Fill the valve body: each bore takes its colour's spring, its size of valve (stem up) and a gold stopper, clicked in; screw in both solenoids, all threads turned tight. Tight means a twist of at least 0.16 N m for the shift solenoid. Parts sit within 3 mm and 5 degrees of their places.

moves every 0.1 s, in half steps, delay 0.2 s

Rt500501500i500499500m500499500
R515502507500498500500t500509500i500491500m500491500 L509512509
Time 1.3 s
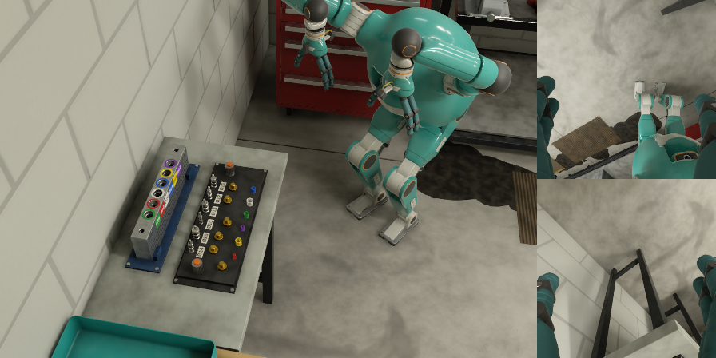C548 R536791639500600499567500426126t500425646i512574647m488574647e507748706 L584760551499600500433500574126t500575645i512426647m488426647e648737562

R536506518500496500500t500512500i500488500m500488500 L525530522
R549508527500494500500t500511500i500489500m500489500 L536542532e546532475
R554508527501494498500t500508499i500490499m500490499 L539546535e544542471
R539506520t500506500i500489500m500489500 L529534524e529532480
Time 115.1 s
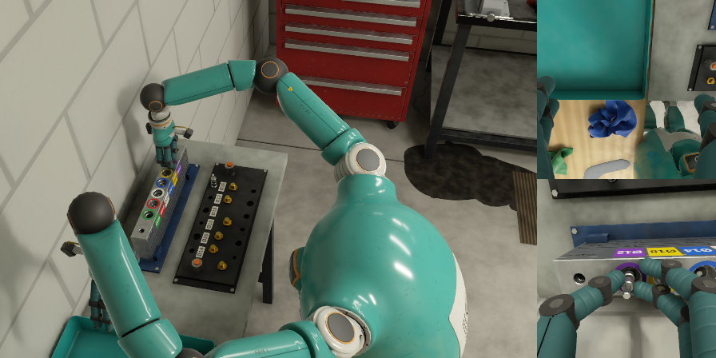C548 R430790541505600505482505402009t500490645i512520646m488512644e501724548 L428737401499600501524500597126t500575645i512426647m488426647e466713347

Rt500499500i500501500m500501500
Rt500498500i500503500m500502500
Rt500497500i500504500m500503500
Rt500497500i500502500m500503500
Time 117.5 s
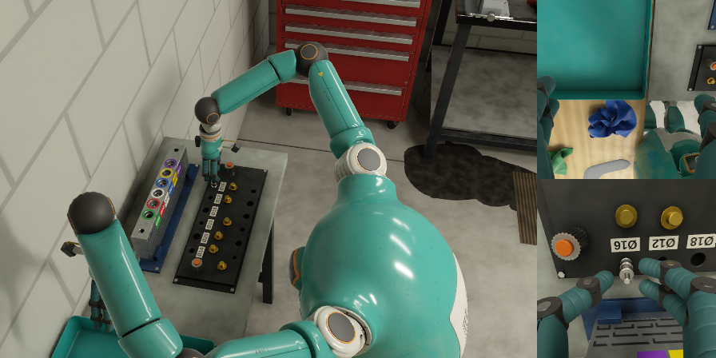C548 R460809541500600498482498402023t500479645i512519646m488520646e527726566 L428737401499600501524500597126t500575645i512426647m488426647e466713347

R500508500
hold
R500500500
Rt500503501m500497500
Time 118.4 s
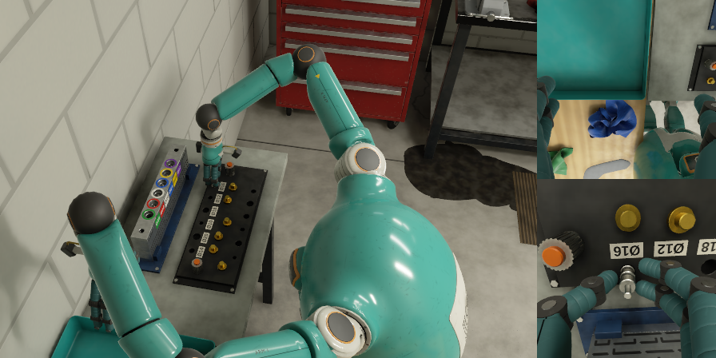C548 R460811541499600498482498402015t500485645i512519646m488514645e526727566 L428737401499600501524500597126t500575645i512426647m488426647e466713347

hold
hold
hold
hold
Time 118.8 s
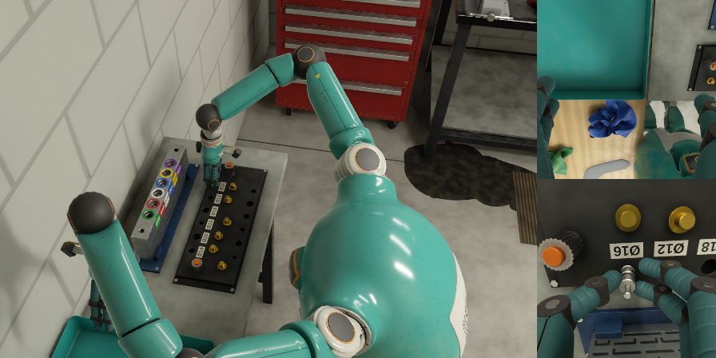C548 R460811541499600498482498402012t500487645i512519646m488514645e526727566 L428737401499600501524500597126t500575645i512426647m488426647e466713347

R500478500
R495454496
R483434479e491474485
R468428459e473466472
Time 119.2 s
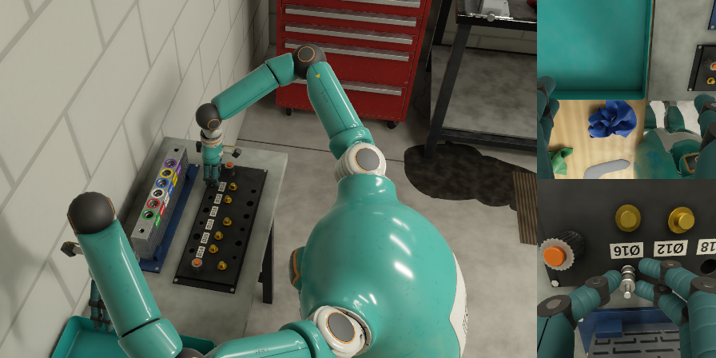C548 R460808541499600498482498402012t500487645i512519646m488514645e527726566 L428737401500600500524500597126t500575645i512426647m488426647e466713347

R454428442
R446436436
R441444432
R443452428
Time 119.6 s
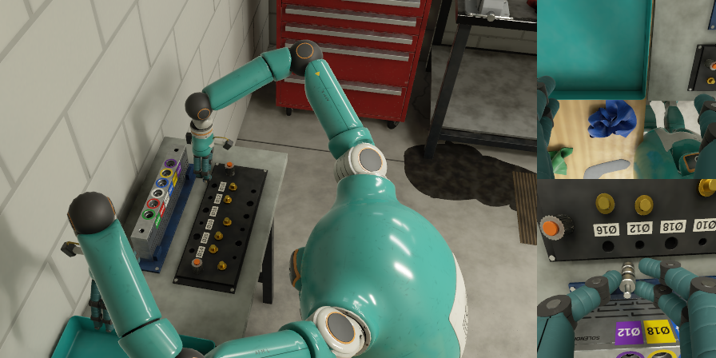C548 R450792530499600498482498402012t500487645i512519646m488514645e519719559 L428737401499600501524500597126t500575645i512426647m488426647e466713347

R440454424e439478440
R440458424e438480433
R438462424e442486430
R436472423
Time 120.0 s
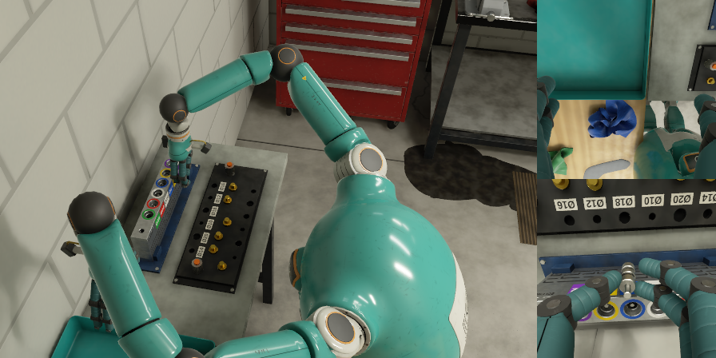C548 R439782516500600498482498402012t500487645i512519646m488514645e505715546 L428736401499600500524500597126t500575645i512426647m488426647e466713347

R434478422
R442494425
R460514447
R479530473e479512473
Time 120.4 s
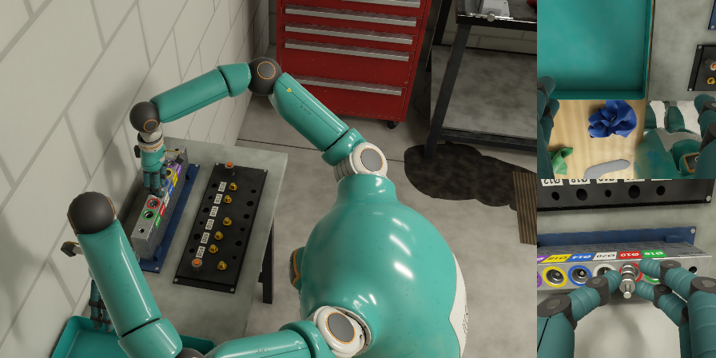C548 R425777499500600498482498402012t500487645i512519646m488514645e492717530 L428737401499600500524500597126t500575645i512426647m488426647e466713347

R492526494
hold
hold
hold
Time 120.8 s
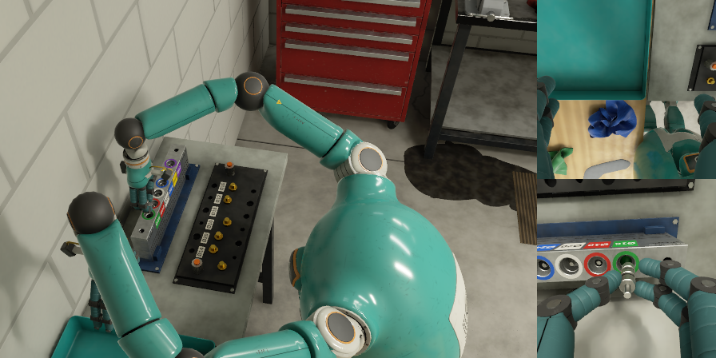C548 R421781494500600498482498402012t500487645i512519646m488514645e489719527 L428737401499600501524500597126t500575645i512426647m488426647e466713347

R500506500505500498500
R500512500508500497500
R501518498506500496500
R501518498
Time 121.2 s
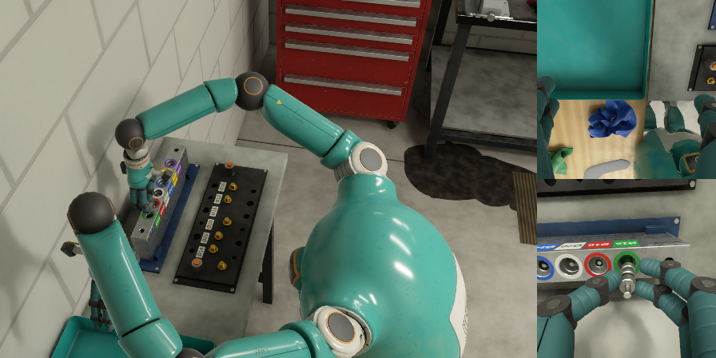C548 R421782494501600500482500402012t500487645i512519646m488514645e488719525 L428737401499600500524500597126t500575645i512426647m488426647e466713347

R500520500
R499522502
R500524500
R500522500
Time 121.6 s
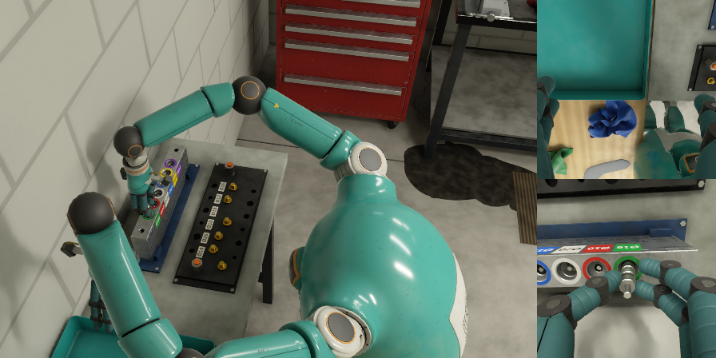C548 R421787494502600502482502402012t500487645i512519646m488514645e487721525 L428737401499600501524500597126t500575645i512426647m488426647e466713347

R500514500
hold
hold
R500500500t500503499m500495498
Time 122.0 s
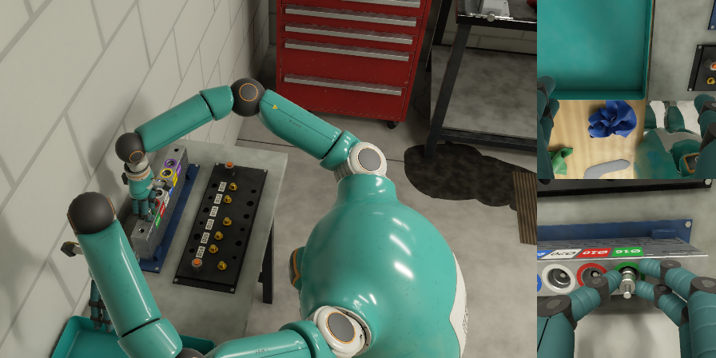C548 R421790494502600502482502402012t500487645i512519646m488514645e487722526 L428737401499600501524500597126t500575645i512426647m488426647e466713347

Rt500501500m500498500
Rt500499500i500501500m500501500
Rt500498500i500503500m500502500
Rt500497500i500502500m500503500
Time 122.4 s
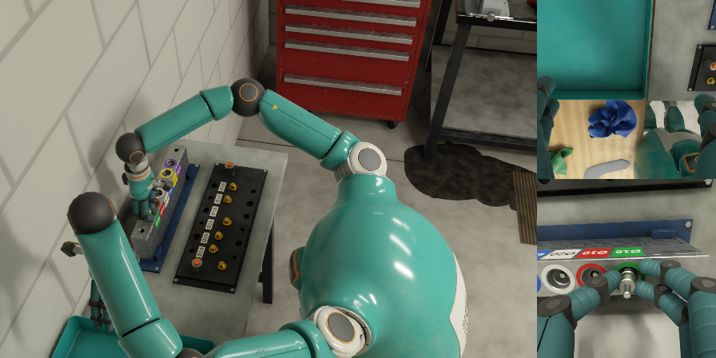C548 R421791494502600502482502402014t500486645i512520646m488515645e487723526 L428737401499600501524500597126t500575645i512426647m488426647e466713347

R501496498t500497500i500499500m500502500
R503480497t500495500m500502501
R511466494m500502501
R542476480e524468515
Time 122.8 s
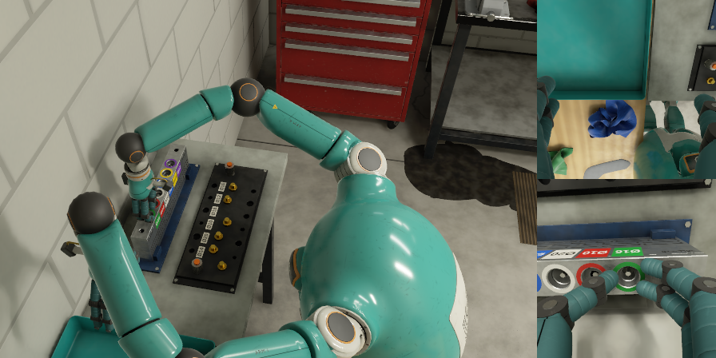C548 R422788493502600502482502402020t500482645i512520646m488517645e487722526 L428737401500600501524500597126t500575645i512426647m488426647e466713347

R574498463497500501500m500502501e534460526
R588514456t500499500e535466529
R590524455497500501500e530476527
R589530454e523480517
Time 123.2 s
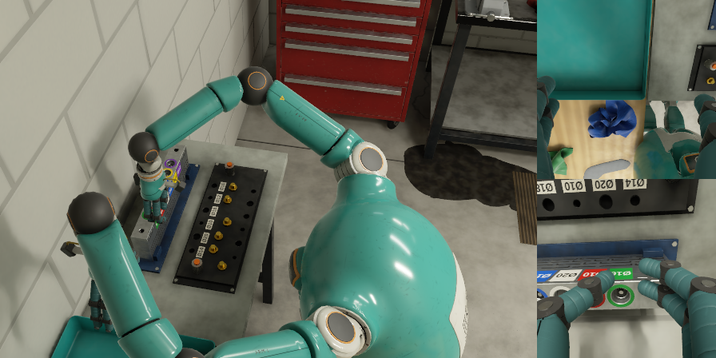C548 R435787487501600501482501402022t500480645i512519646m488519646e493715530 L428737401500600501524500597126t500575645i512426647m488426647e466713347

R587532454497500501500e518484513
R586540455e510492507
R583540456496500498500e507488499
R582546460496500498500
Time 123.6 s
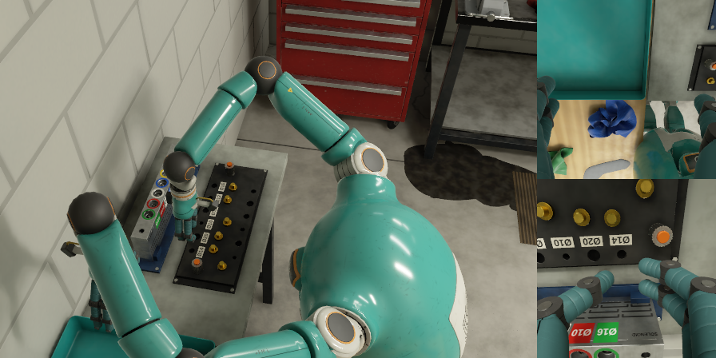C548 R456796476500600500482500402023t500479645i512519646m488519647e497711533 L428737401500600501524500597126t500575645i512426647m488426647e466713347

R575548461497500501500
R552550473497500501500
R526542486
R509526495
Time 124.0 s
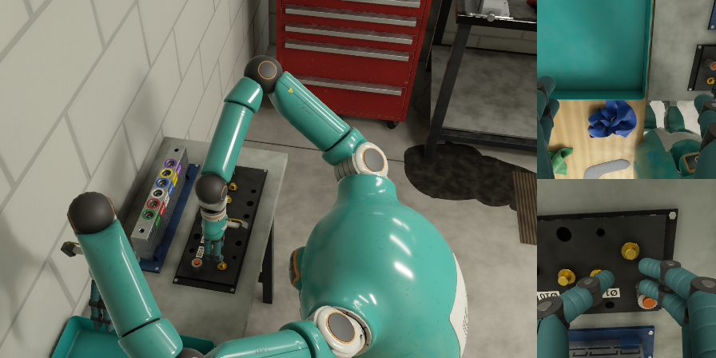C548 R469806469499600498481498402023t500479645i512519646m488519647e496710530 L428737401500600501524500597126t500575645i512426647m488426647e466713347

R503510499498500499500
Re503496499
hold
hold
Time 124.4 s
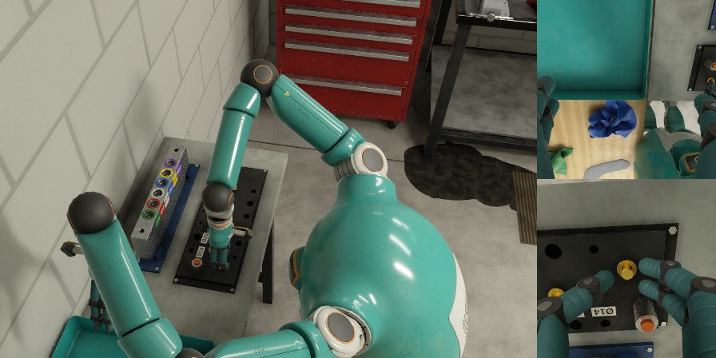C548 R470808469499600497481497402023t500479645i512519646m488519647e495712530 L428737401499600501524500597126t500575645i512426647m488426647e466713347

R499510502
R499522502
R499528502
R497524501
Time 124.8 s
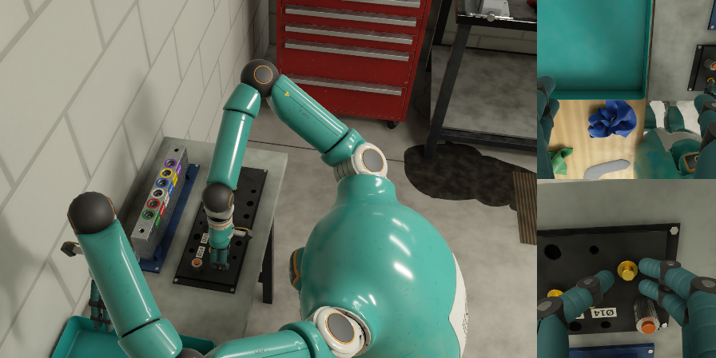C548 R470811469499600497481497402023t500479645i512519646m488519647e494713529 L428737401499600501524500597126t500575645i512426647m488426647e466713347

R500514500
R500506500
hold
hold
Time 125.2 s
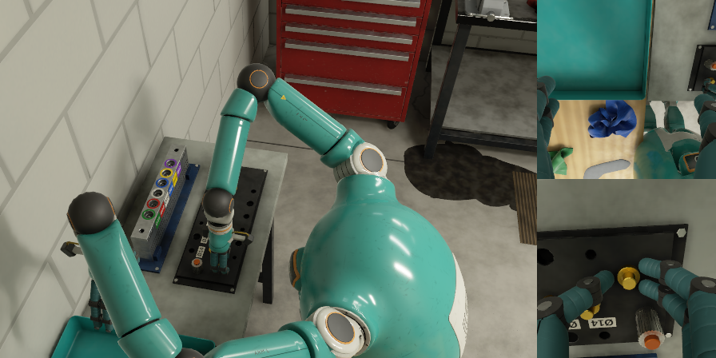C548 R470814469499600497481497402023t500479645i512519646m488519647e493714529 L428737401499600501524500597126t500575645i512426647m488426647e466713347

Rt500503501m500497500
Rt500506499m500493498
Rt500507499
Rt500508498m500493498
Rt500507498m500494497
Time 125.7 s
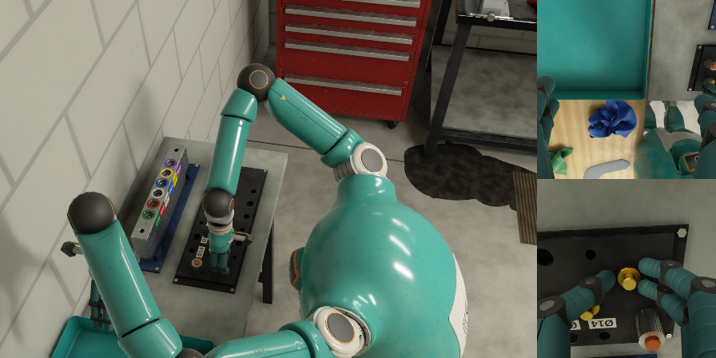C548 R470814469499600497481497402017t500483645i512519646m488515646e493714529 L428737401499600501524500597126t500575645i512426647m488426647e466713347

Rt500507498m500494497
Rm500494497
Rt500506499m500494498
Rt500505499
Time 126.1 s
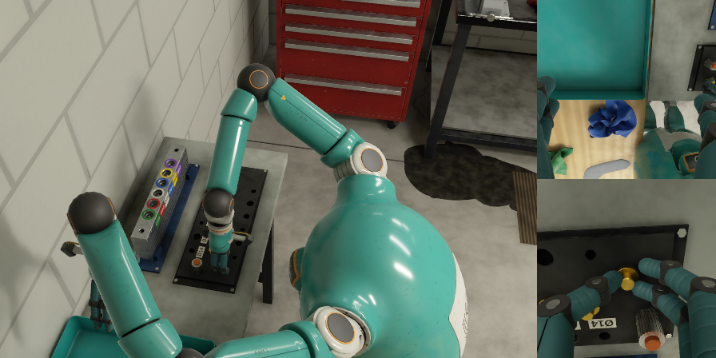C548 R470814469499600497481497402011t500488644i512519646m488512644e493714529 L428737401499600501524500597126t500575645i512426647m488426647e466713347

hold
hold
R500476500
R497450507
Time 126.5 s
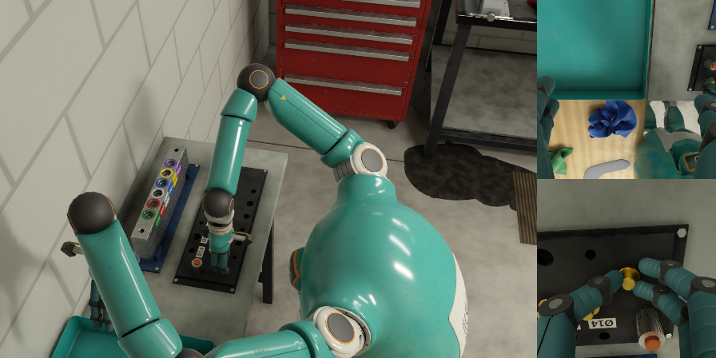C548 R470814469499600497481497402010t500489645i512519646m488513645e493714529 L428737401499600501524500597126t500575645i512426647m488426647e466713347

R483434534e536476532
R467432559e545480547
R456440579
R451450588
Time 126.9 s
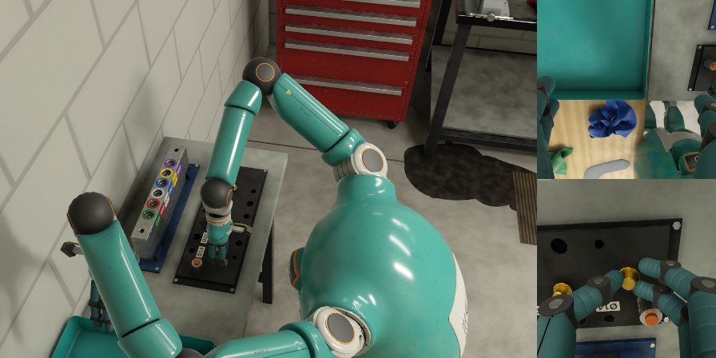C548 R467803474499600497481497402010t500489645i512519646m488513645e500710536 L428736401499600501524500597126t500575645i512426647m488426647e466713347

R450456591
R450460591
R448464591e523508528
R447466592e518504519
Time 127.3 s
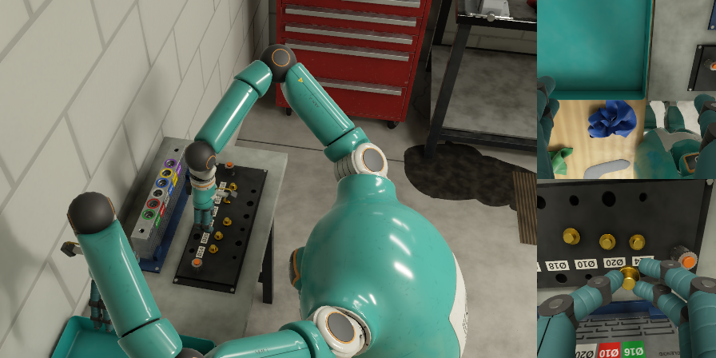C548 R457792493499600496481496402010t500489645i512519646m488513645e508712547 L428737401500600501524500597126t500575645i512426647m488426647e466713347

R446468594
R448474595
R448478595
R447482597
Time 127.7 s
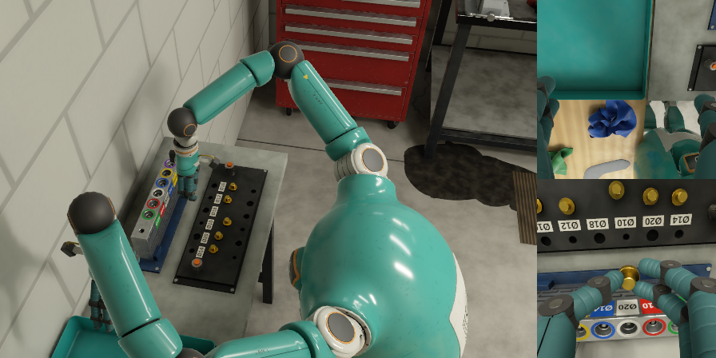C548 R446785513499600496481496402010t500489645i512519646m488513645e510715551 L428737401499600501524500597126t500575645i512426647m488426647e466713347

R446490594e481514494
R449500589e474516488
R465518563e476524496
R481534537
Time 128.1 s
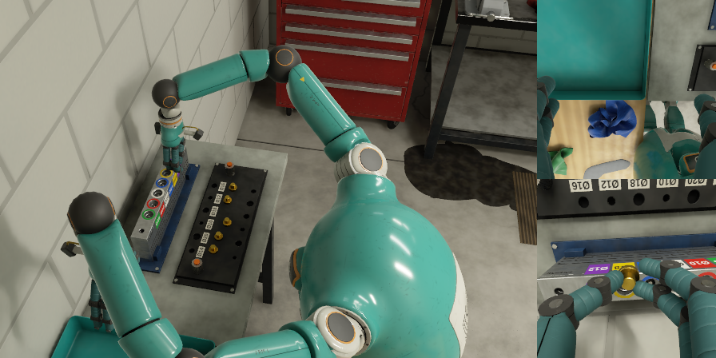C548 R433782536499600496482496402010t500489645i512519646m488513645e507719550 L428737401499600501524500597126t500575645i512426647m488426647e466713347

R492524514502500501500
R498508504
hold
R500500500
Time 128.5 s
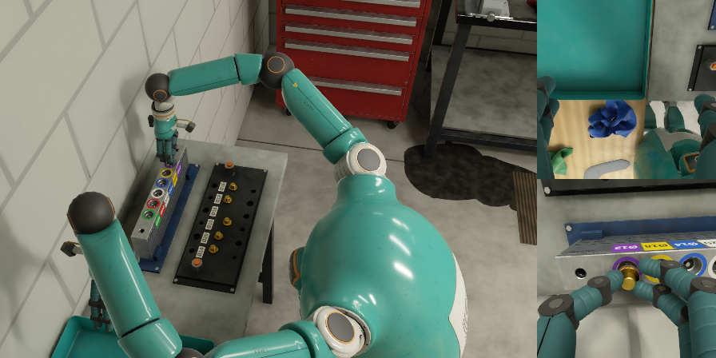C548 R430787541500600497482497402010t500489645i512519646m488513645e505722551 L428737401499600501524500597126t500575645i512426647m488426647e466713347

R500502500
R500508500503500499500
R498512499503500497500
R498518499503500497500
